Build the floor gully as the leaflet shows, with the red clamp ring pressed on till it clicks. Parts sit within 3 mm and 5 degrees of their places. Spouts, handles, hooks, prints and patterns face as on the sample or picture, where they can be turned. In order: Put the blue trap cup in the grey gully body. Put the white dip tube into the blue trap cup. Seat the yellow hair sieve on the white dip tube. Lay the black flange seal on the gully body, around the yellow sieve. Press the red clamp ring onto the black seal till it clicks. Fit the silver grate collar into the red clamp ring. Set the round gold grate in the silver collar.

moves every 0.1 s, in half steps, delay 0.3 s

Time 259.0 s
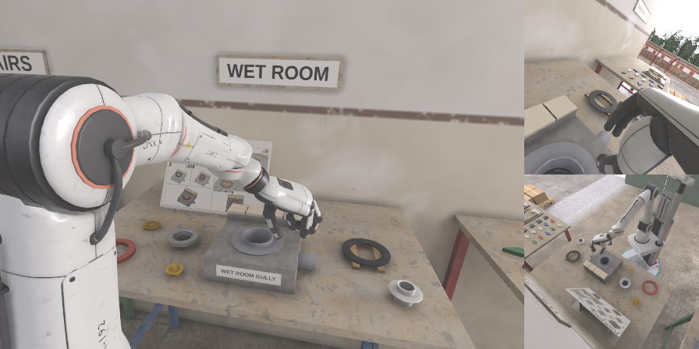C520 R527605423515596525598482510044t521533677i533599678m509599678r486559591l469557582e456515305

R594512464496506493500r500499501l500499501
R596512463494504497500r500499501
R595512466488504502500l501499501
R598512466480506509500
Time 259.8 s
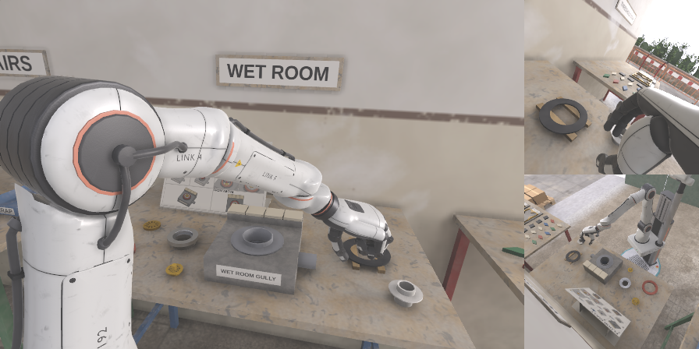C520 R568611407513598513599486508044t522534677i534599678m509599678r486557594l470555584e466517315

R574512473490500510500
R550508479
R524502489499502498500
R505498497
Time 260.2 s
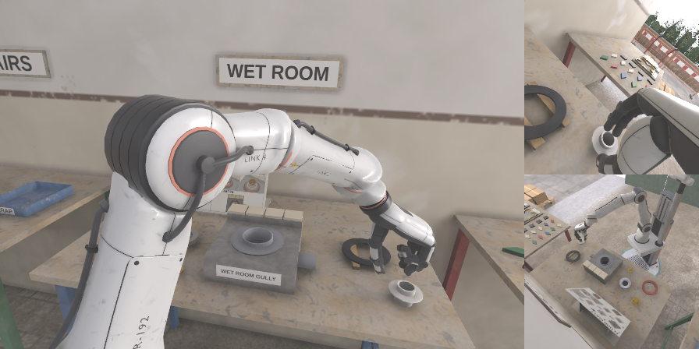C520 R585614401500600501600500508044t522534677i534599678m509599678r486557594l470555584e480523324

hold
hold
R499498498
hold
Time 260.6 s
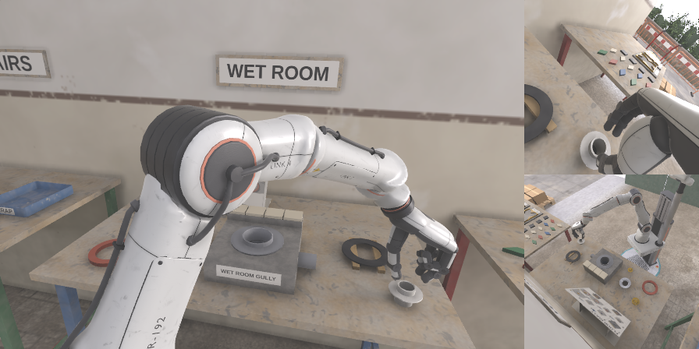C520 R590615399499600500600501507044t522534677i534599678m509599678r486557594l470555584e482523325

hold
R497498499
hold
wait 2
R500510500
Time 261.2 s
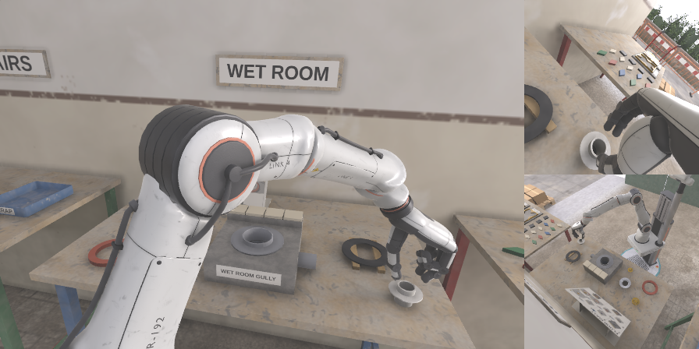C520 R590615399500600500600500507044t522534677i534599678m509599678r486557594l470555584e482523325

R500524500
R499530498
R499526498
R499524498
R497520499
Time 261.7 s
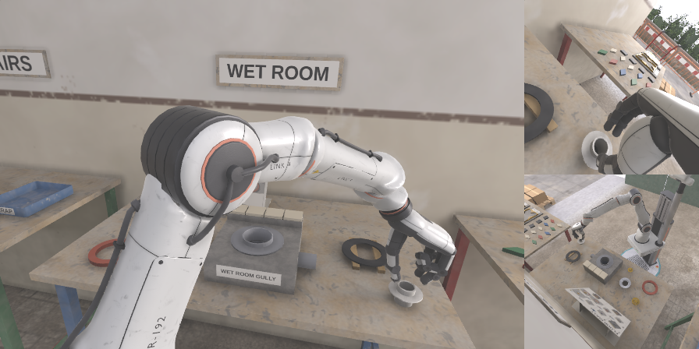C520 R590619399500600500600500507044t522534677i534599678m509599678r486557594l470555584e483524326

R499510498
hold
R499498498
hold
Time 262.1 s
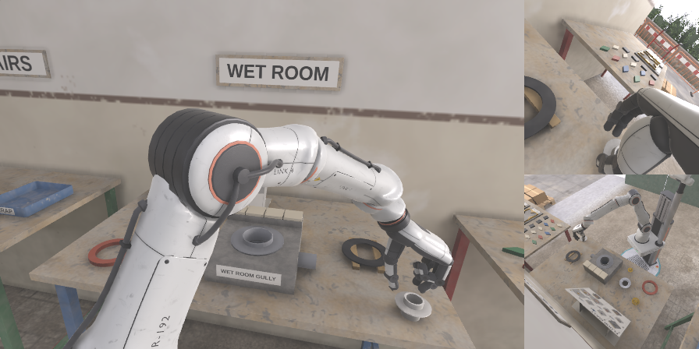C520 R590623399500600500600500507044t522534677i534599678m509599678r486557594l470555584e483524326

R499494498
R500478496
R499458487
R497452458500502500500
R494460432500504500500
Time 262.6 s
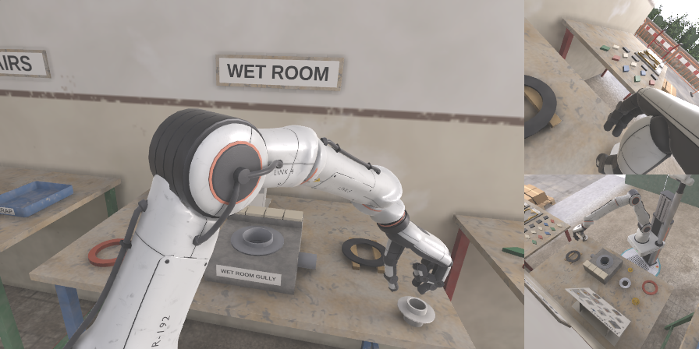C520 R590623399500600500600500507044t522534677i534599678m509599678r486557594l470555584e483524326

R495480434500504500500
R497496449500504500500
R497506474
hold
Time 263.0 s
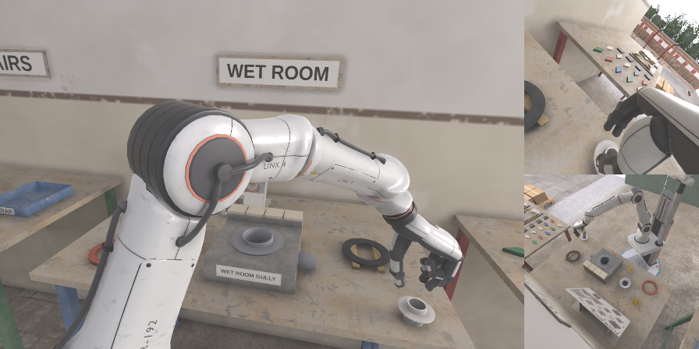C520 R589614389501600500600499505044t522534677i534599678m509599678r486557594l470555584e478520319

R499498498
hold
R499500498
R500512500
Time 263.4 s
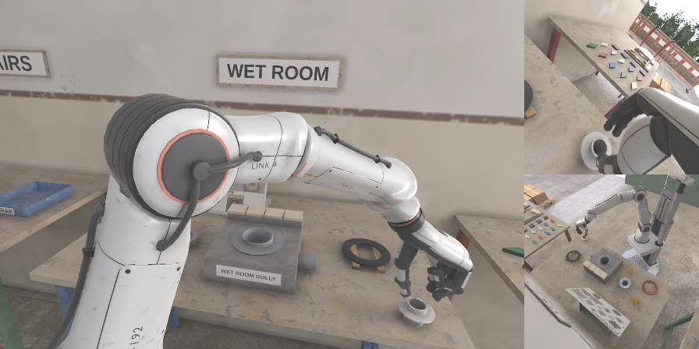C520 R589615384500600500600500504044t522534677i534599678m509599678r486557594l470555584e477520317

R500524500
R499528498
R499526498
R499524498
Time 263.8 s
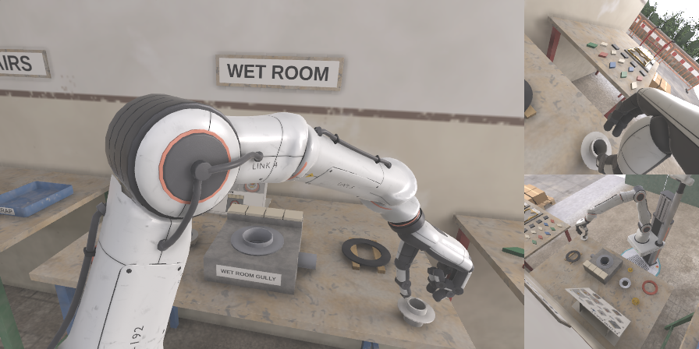C520 R589617384500600500600500504044t522534677i534599678m509599678r486557594l470555584e478520318

R499520498
R497510499
hold
hold
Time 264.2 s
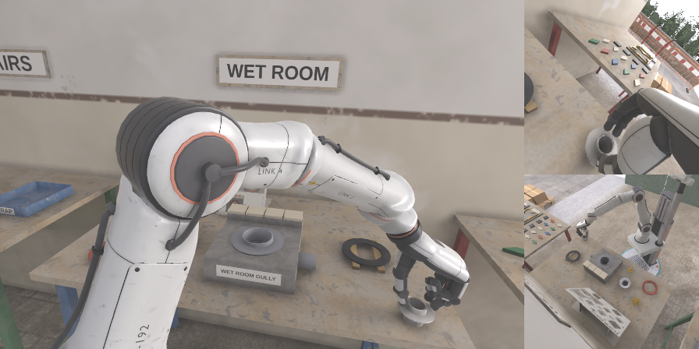C520 R589623384500600500600500504044t522534677i534599678m509599678r486557594l470555584e479521319

R499498498
Rt500503500i500496500m500498500
Rt500505500i500494500m500495500
Rt500505500i500494500
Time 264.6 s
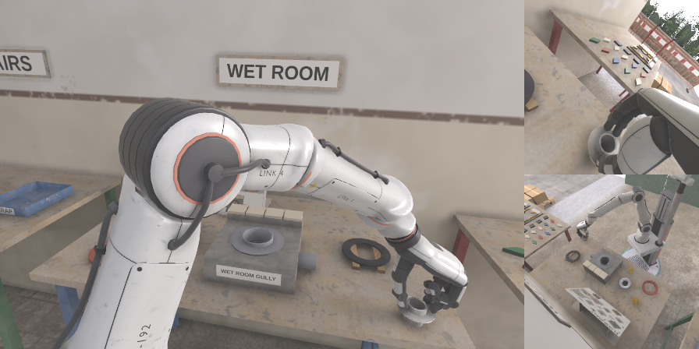C520 R589624385500600500600500504044t522534677i534599678m509599678r486557594l470555584e479521319

Rt500505500i500493500m500495500
Rt500503499i499497499m500499499
Rt501511497i499494498m500496498r500500497l500501498
Rt501520495i498492497m499493497r500500496l501500496
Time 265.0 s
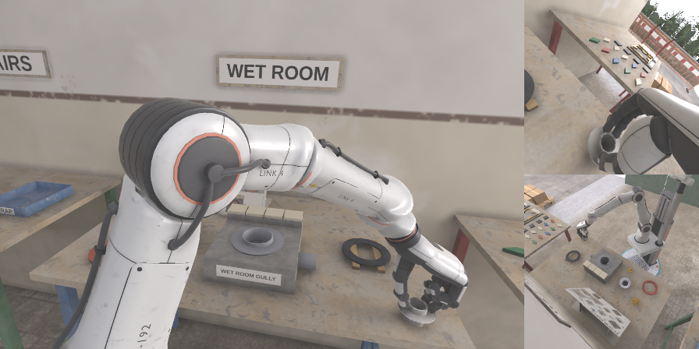C520 R589623384500600500600500504035t522537677i534592679m509594678r486557594l470555584e479521319

Rt502521494i498490497m499491497r500500496l501501496
R497496499t502521495i498489497r500500496l501501496
R492484502i499488497m500491497r500500496l501501497
R483472507r500501496l500501497
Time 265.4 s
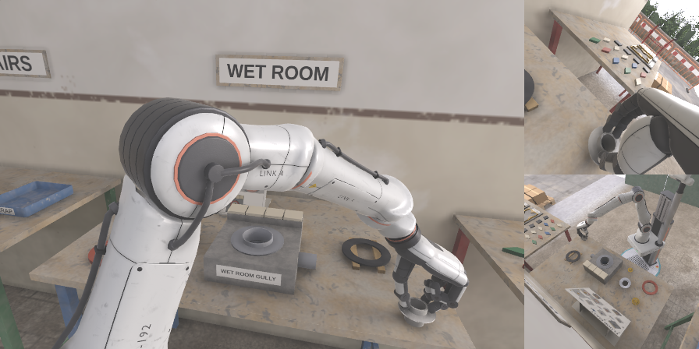C520 R589624384500600500600500504032t521540676i533593678m508594677r486557589l470556580e479521319

R457464522r500501496l500501497
R431462536
R415460545r499501496l500501497
R413464546
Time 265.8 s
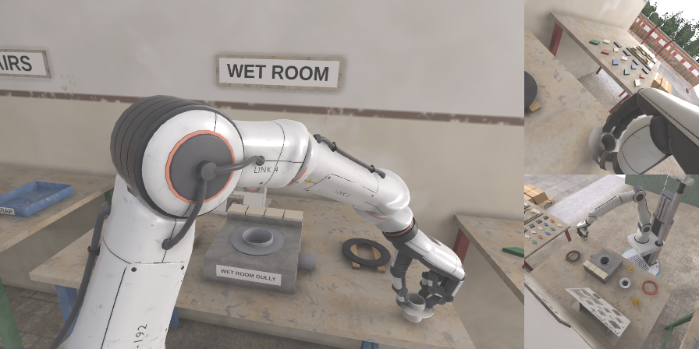C520 R583618388500600500600500504032t521539676i534592678m509594677r486558584l470558576e476520318

R413466546
R410466548r500502498l500501498
R410466548
R410468548
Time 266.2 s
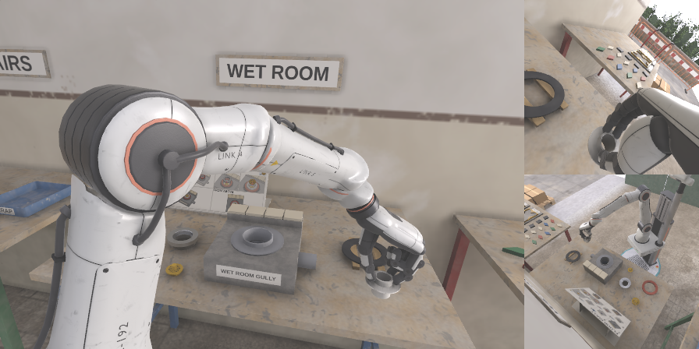C520 R567611397501600500600499503032t521539676i534592678m509594677r486559581l469559573e467518315

R412470547
R408472549
R408472549
R408472549
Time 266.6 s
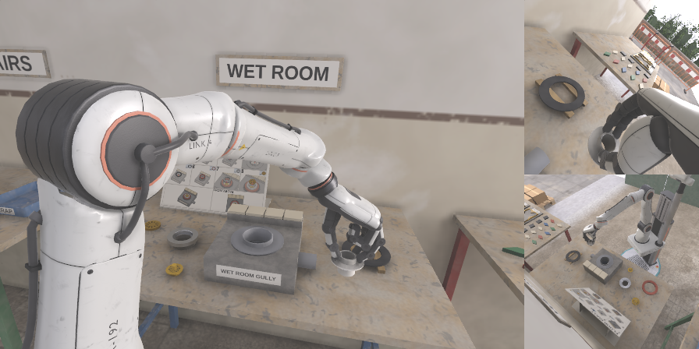C520 R547604407502600500600498503032t521539676i534592678m509594677r486560580l469560572e462517314

R409474550
R409480550
R411482549
R406484550
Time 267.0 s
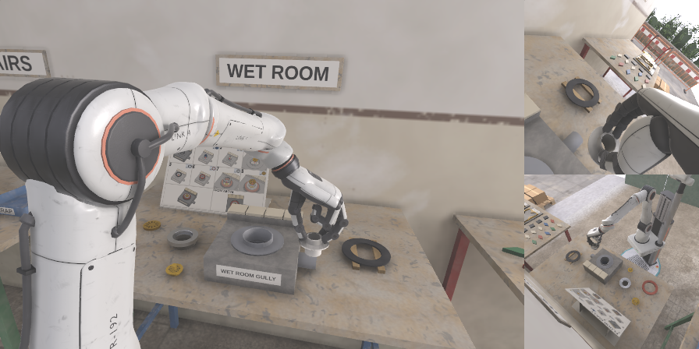C520 R526598420502600500600498503032t521539676i534592678m509594677r486560580l469560572e459517315

R408490549
R412498547
R430506539
R453510526
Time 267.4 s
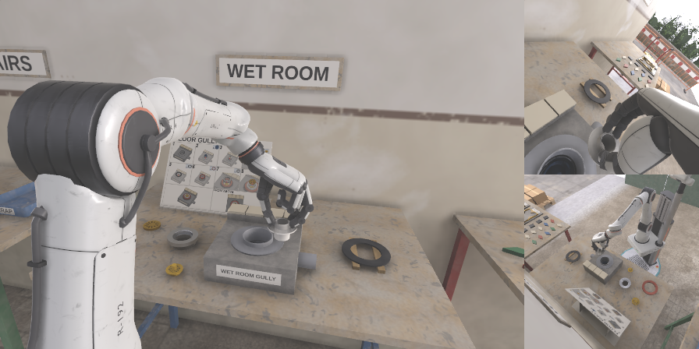C520 R508596429501600500600499503032t521539676i534592678m509594677r486560580l469560572e457518321

R478508510
hold
R501498497
hold
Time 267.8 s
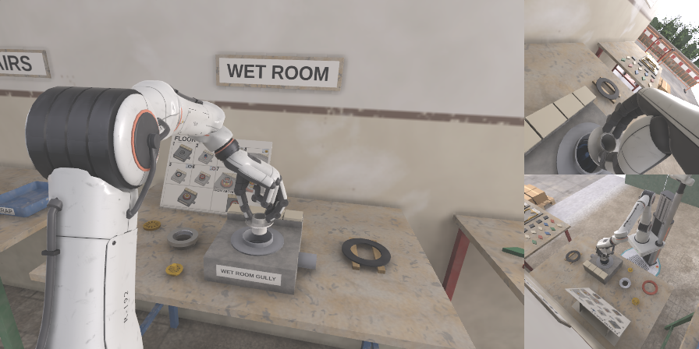C520 R497598435501600499600499504032t521539676i534592678m509594677r486560580l469560572e456519326

R501500497501500502500
R501516497
R500532500
R498544501
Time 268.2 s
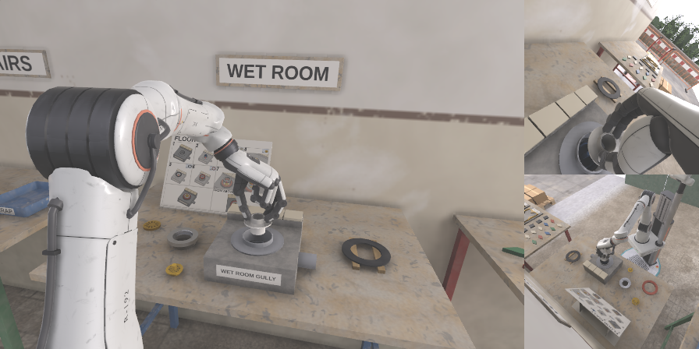C520 R497598435500600500600500504032t521539676i534592678m509594677r486560580l469560572e456519326

R500544500
R499534498
R501520497
R501514497
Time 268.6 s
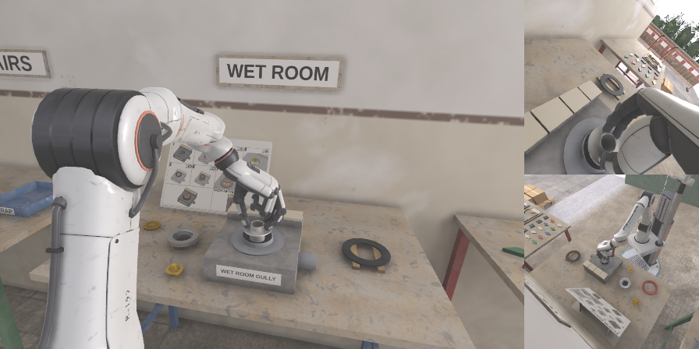C520 R497607436500600500600500504032t521539676i534592678m509594677r486560580l469560572e456520328

R501514497
R501520497
R501524497
R501522497
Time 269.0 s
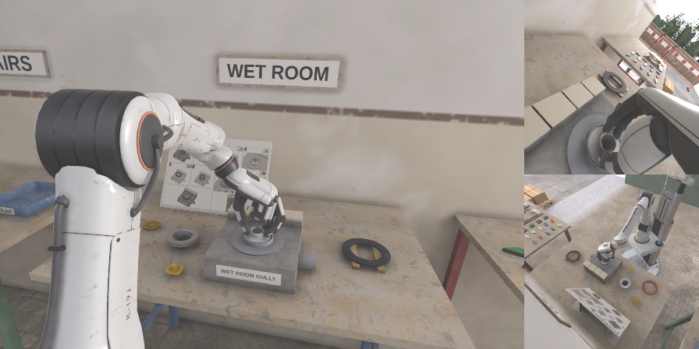C520 R497610436500600500600500504032t521540676i534592678m509594677r486560580l469560572e456520329

hold
hold
hold
R499508498t503516496i498491498m500493498
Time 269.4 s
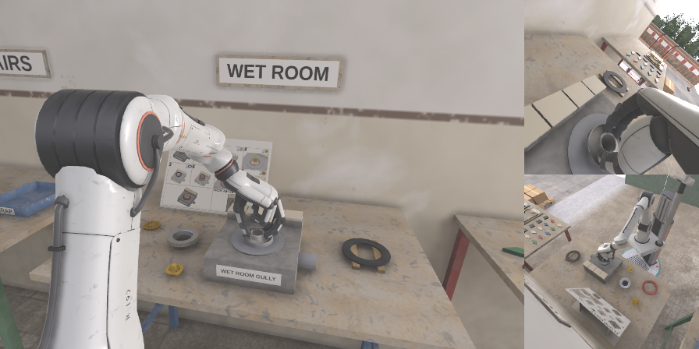C520 R497611436500600501600500504032t521539676i534592678m509594677r486560580l469560572e456520329

R499502498t501505499i499497499m500498499
R501496497t500499500i500501500m500501500
R501492497t500499500i500501500m500501500
R501482497t500498500i500501500m500501500
R501476497i500501500m500501500
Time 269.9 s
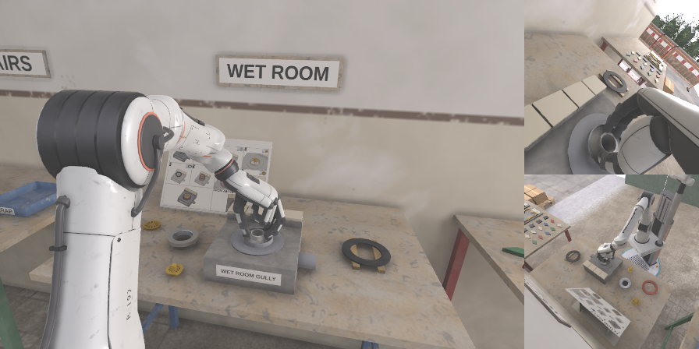C520 R497611436500600500600500504034t521538677i534593678m509595677r486560580l469560572e456520329

R500474496
R501480497i500502500r500500504l501498505
R499486498r500498505l500498504
R501496497t501500500r499500507l501497508
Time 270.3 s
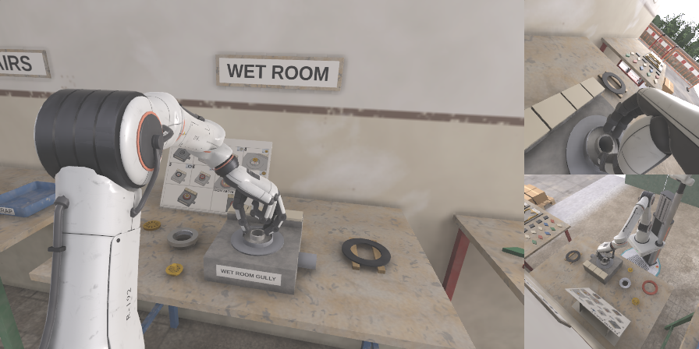C520 R497606436500600500600500504037t521536677i534595678m509596677r486560580l469560572e456520328

Rr500499506l500499505
Rr500500505l500500504
Rl500500502
Rr500500503l501500502
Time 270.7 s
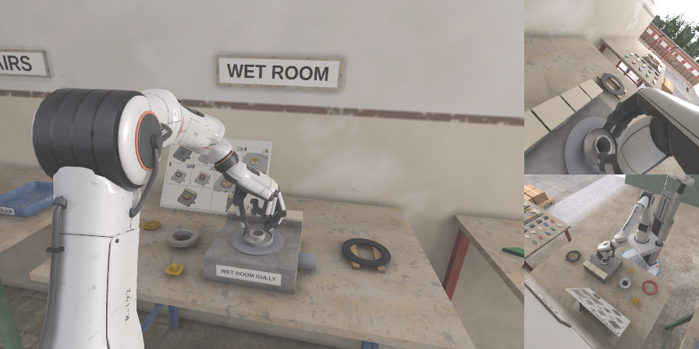C520 R497606436500600500600500504038t521536677i534596678m509596677r486559588l469556580e456520328

Rl501500502
Rr500499502l501500502
hold
Rr500499501l500499501
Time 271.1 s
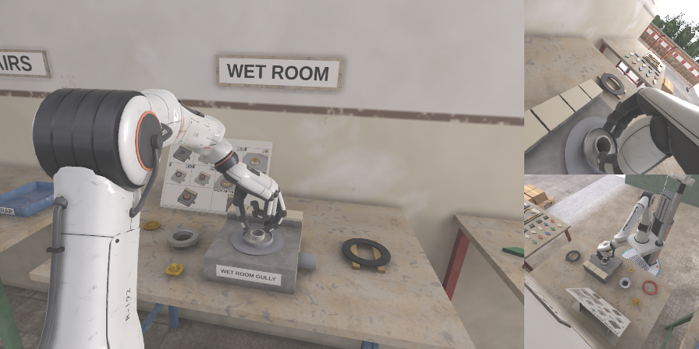C520 R497606436500600500600500504038t521536677i534596678m509596677r486558593l470556584e456520328

Rr500499501
hold
R492496493503498498500t500505500i499493500m500495501
R473490488506494499500t500511500i499488500m500490501l501500500
R454486482514490497500t500511500i500488500m500488500
R444488478522488495500t500505500m500494499
R441496476528488493500t500503500m500496499
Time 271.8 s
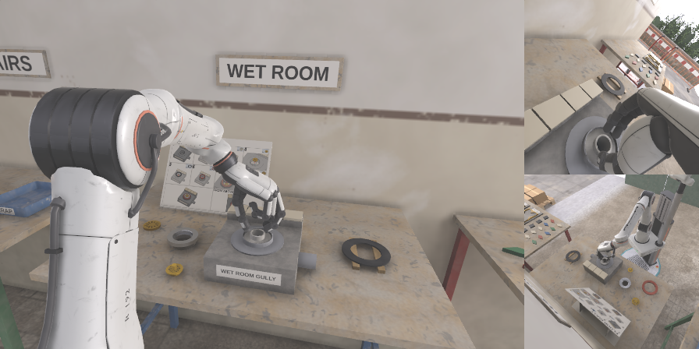C520 R494605435500600502600499506027t521542677i533589679m509591679r486557594l469555584e455519325

R444500476530486492500t500501499i500498499
R439504477528482493500t500507498i499496499m500496499r500500498l500500498
R434506475523480496500t500501500i499500500m500501500r500500501l500500501
R421512473517476497500t500506499i499498499m500498499r500500499l500500499
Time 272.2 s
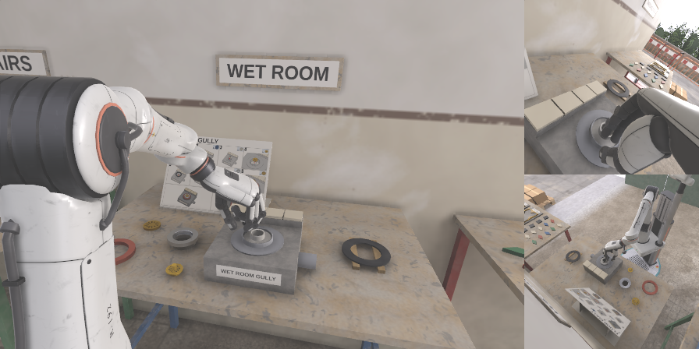C520 R482604432505598522599492514013t522548676i534582678m509583677r486557594l470556584e453516309

R415516474508472498500t501513496i499494498m500494498r500500496l501501496
R414518477495472498500t500499500i501501500m500501500r500500501l501500500
R424520483482474501500t499493503i501505502m500503502l500500502
R436520487475478500500t499492503i501505502r500500503
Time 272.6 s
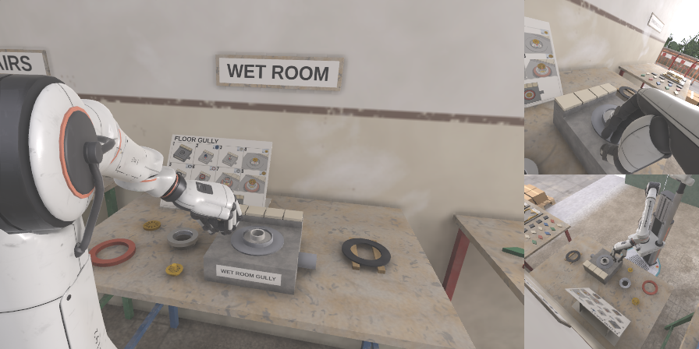C520 R465606427504594535594485530001t522557674i533578677m509580676r486557591l470556582e455515296

R445522492470482500500l500500501
R449524494468484500500
R451530495468486500500
R456532495473488501500
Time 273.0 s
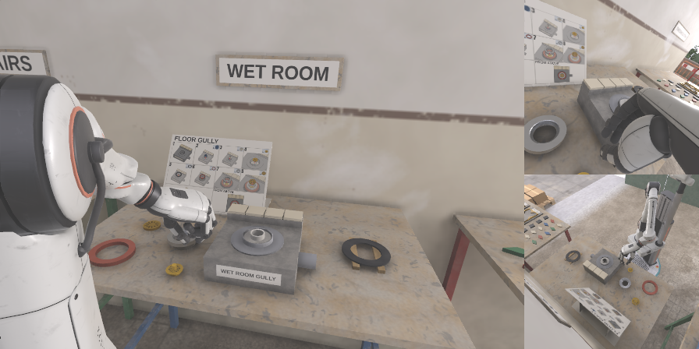C520 R450611424501598520588490547010t521551677i534582678m509583678r486557594l470556584e454515299

R465532494482490501500
R478524494491492500500
R493510495
hold
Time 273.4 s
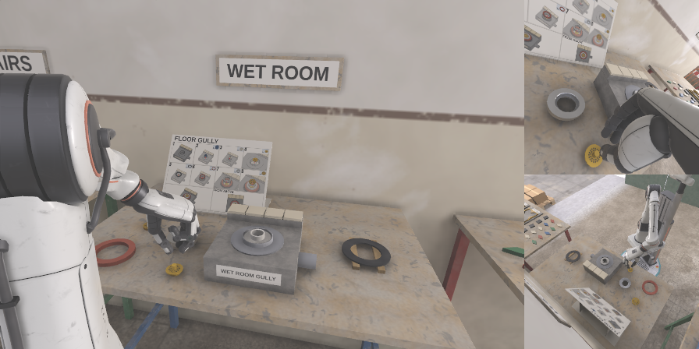C520 R440618422501600501583499556010t521551676i534582678m509583678r486557594l470556584e451516308

hold
hold
hold
R507512496
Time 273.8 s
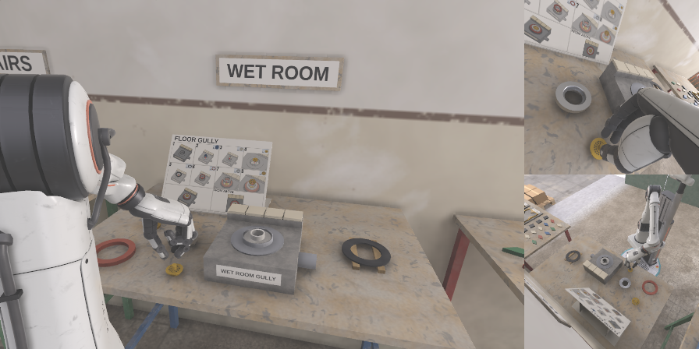C520 R439619421500600500582500557010t521551676i534582678m509583678r486557594l470556584e450516309

R510526492
R508532493
R504530495
R503526498
R501522497
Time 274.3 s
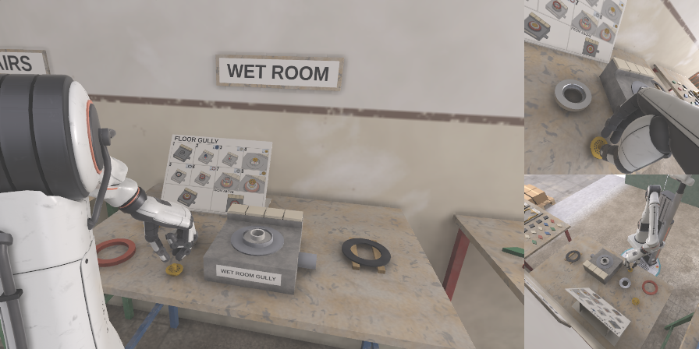C520 R440624420500600500582500557010t521551676i534582678m509583678r486557594l470556584e450516309

R501512497
hold
Ri500501500
hold
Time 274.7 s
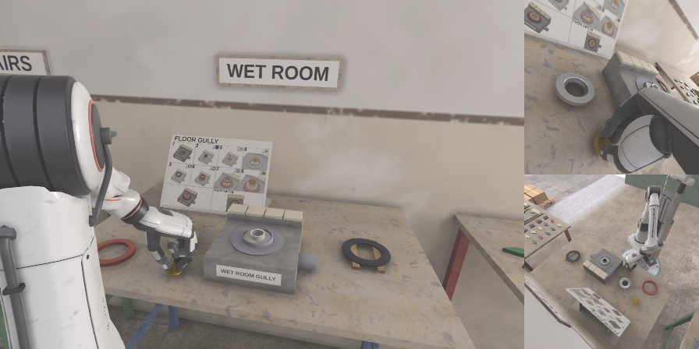C520 R440629420500600500582500557010t521551677i534582678m509583678r486557594l470556584e450516311

R502500499t500503500i500497500m500497500
Rt500501500i500495500m500495500
Ri500494500m500494500
Ri500500499m500494500
Rt501503499i500498499m500499499
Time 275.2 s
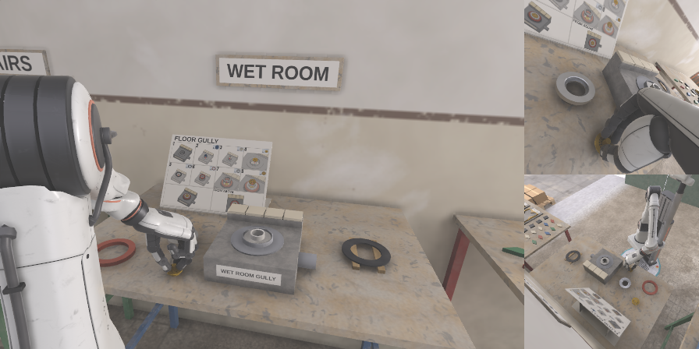C520 R440629420500600500582500557007t521551677i534580678m509580678r486557594l470556584e450516311

Rt501507498i499497499m500499498r500500498l500500499
R501498497t501508498i499496499m500499498r500500496l501500496
R503484498r500500496
R507466501i499496498m500498499r500500496l501501496
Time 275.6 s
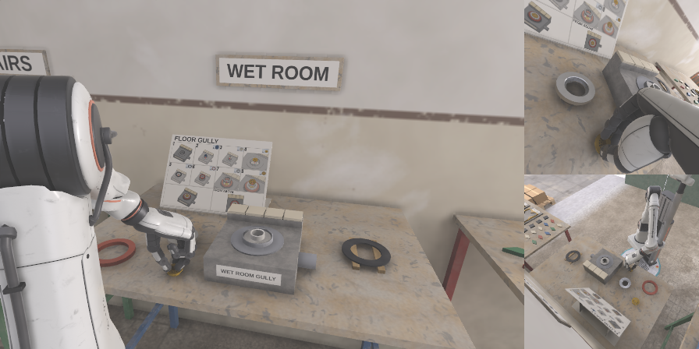C520 R440629420500600500582500557003t521553676i534578678m509577677r486557593l470556584e449516311

R518442504t501507498m500497499r500500496l501501496
R533428507i499495499r500500496
R552422512r500501496l500501497
R568432515r499501496l500501497
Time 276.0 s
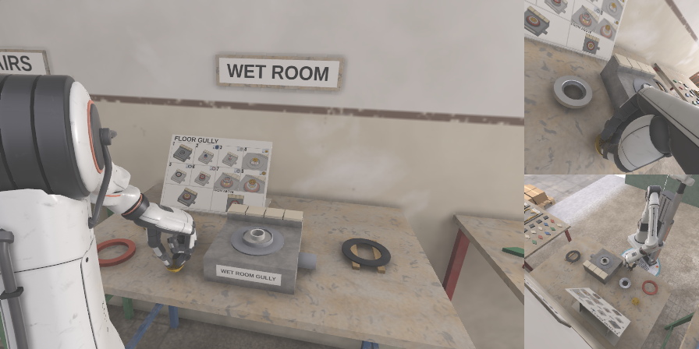C520 R442622421500600500582500557002t521554676i534577677m509576677r486557588l470556579e451516308

R579444518
R584452520r499501497l500501497
R588462522
R592470522r500502498l500501498
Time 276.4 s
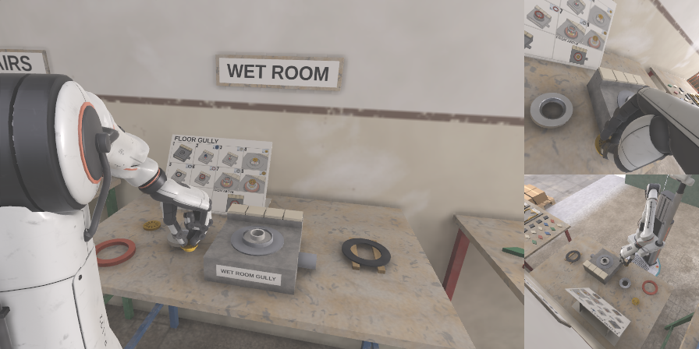C520 R455607424500600500582500557001t521554676i534577678m509576677r486557583l470558575e453515303

R595478523
R597484522
R592490522r499502499
R590496521501502497500
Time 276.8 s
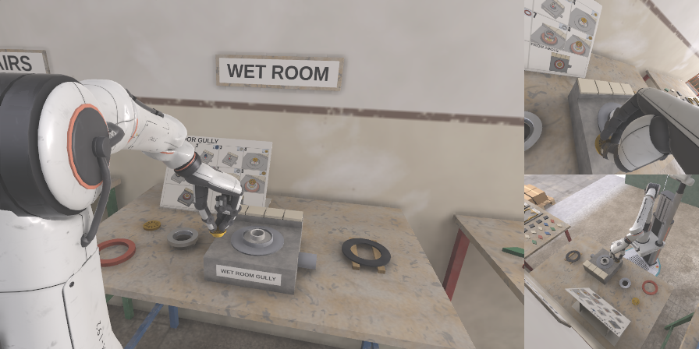C520 R475601429499600500582501557001t521554676i534577678m509576677r486559580l469559573e454515304

R570502516
R547504511
R523502504
R507500501
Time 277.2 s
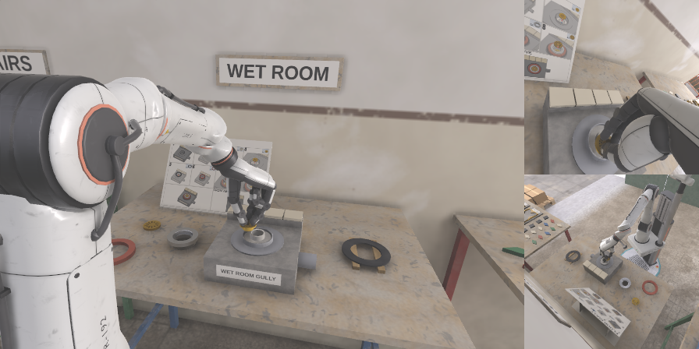C520 R494600434499600499582501557001t521554676i534577678m509576677r485561580l469559572e455516310

hold
hold
hold
hold
